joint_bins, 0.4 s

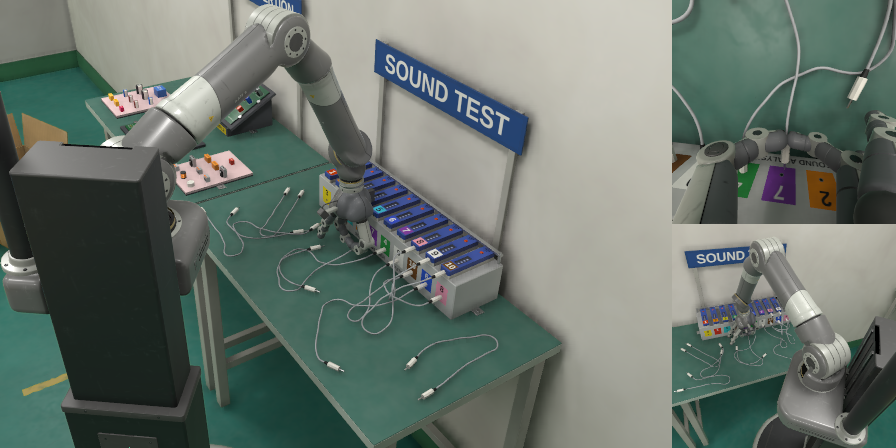R joints 38 59 0 93 -19 33 -77, 489 -372 833, -6 -7 -100, 77 63 -9, 0, tips 0 -8 159, 30 110 169, 0 13 161, -30 110 168. Torso joints 888. Base. Camera -973 -443 1912, 82 7 -57, 9 -100 1

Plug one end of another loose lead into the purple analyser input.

130 130 128 122 127 132 125 0 128 128 128 128 129 127 128 128 128 128 128 128 128 128 128 128
